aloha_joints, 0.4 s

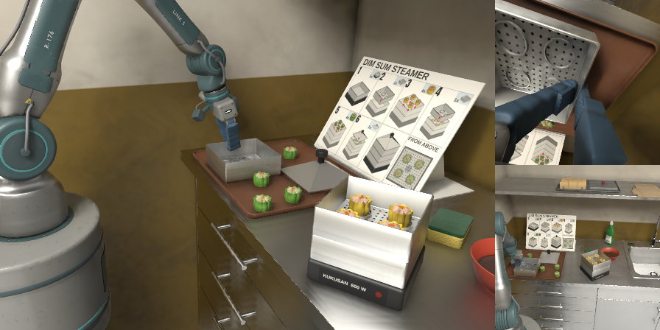R joints -14 19 118 -10 27 24, 545 108 42, 29 -1 -96, 3 100 0, 2. Torso joints 141. Camera 84 -932 446, 41 83 -37, 90 -43 2
[-0.244, 0.330, 2.064, -0.179, 0.464, 0.425, 0.03, 0.141]

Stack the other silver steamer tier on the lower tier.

[-0.245, 0.286, 2.044, -0.163, 0.528, 0.405, 0.00, 0.141]
